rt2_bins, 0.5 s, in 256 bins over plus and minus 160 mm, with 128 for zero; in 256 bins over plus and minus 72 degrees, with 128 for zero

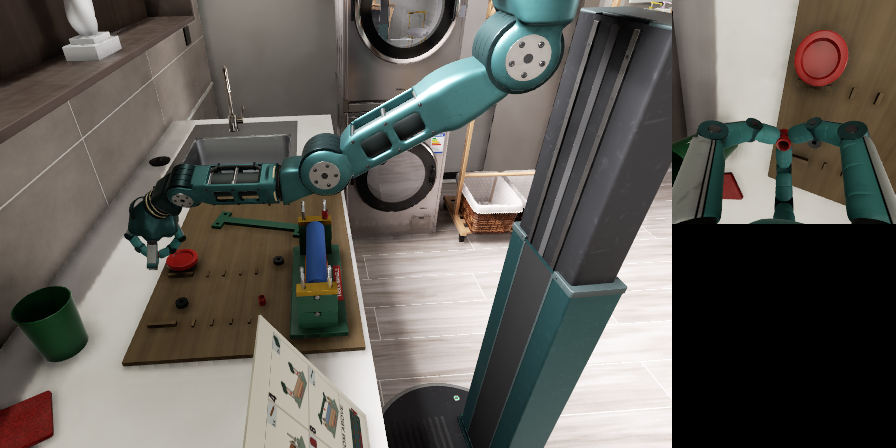R 747 -122 112, 26 -10 -96, -89 36 -28, 11, tips 0 -14 135, 12 7 136, -12 7 136. Base. Camera 408 619 672, -7 -83 -56, -99 10 -2

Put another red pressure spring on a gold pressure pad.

0 128 128 136 128 128 128 255 128 128 128 128 128 128 128 128 128 128 128 128
